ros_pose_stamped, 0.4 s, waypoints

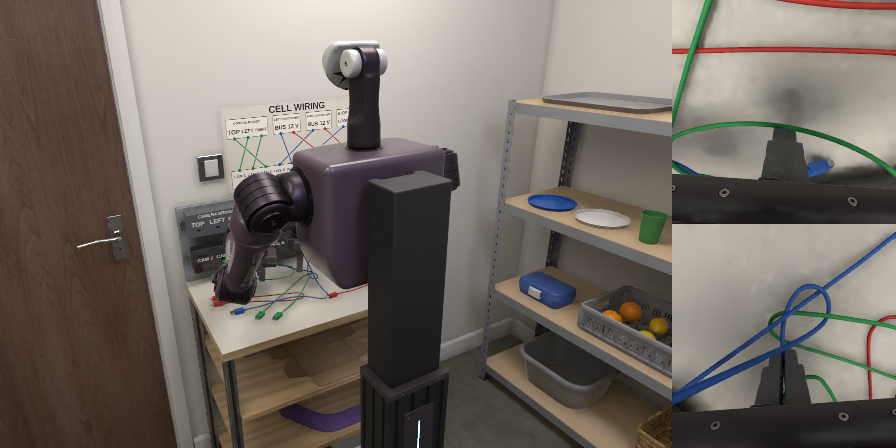R 589 -74 46, 5 9 -99, -88 48 0, 2. L 610 58 37, 34 -16 -93, 44 90 0, 0. Base. Camera -786 538 792, 82 -45 -36, -49 -87 -2
right_pose: {position: {x: 0.5888, y: -0.0742, z: 0.0462}, orientation: {x: -0.507, y: 0.860, z: 0.027, w: 0.044}}
right_gripper: {position: 0.0023}
left_pose: {position: {x: 0.6100, y: 0.0576, z: 0.0368}, orientation: {x: 0.219, y: 0.957, z: -0.043, w: 0.185}}
left_gripper: {position: 0.0000}
base: {forward: 0.0000, left: 0.0000, turn_left: 0.000}

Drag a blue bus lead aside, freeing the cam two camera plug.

right_pose: {position: {x: 0.5888, y: -0.0743, z: 0.0463}, orientation: {x: -0.507, y: 0.860, z: 0.027, w: 0.044}}
right_gripper: {position: 0.0000}
left_pose: {position: {x: 0.6102, y: 0.0575, z: 0.0328}, orientation: {x: 0.219, y: 0.957, z: -0.043, w: 0.186}}
base: {forward: 0.0000, left: -0.0002, turn_left: 0.000}
